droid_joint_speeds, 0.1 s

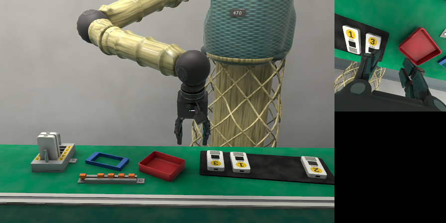R joints 71 28 92 97 87 94 52, 656 -21 861, -29 -7 -95, 29 -96 -2, 60. Torso joints 747. Base. Camera 1419 215 1257, -86 -36 -37, -38 92 0

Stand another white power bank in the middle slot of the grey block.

[-0.09, -0.43, -0.04, -0.46, 0.24, 0.25, 0.08, 0.46, 0.005, 0.000, 0.000, 0.00]
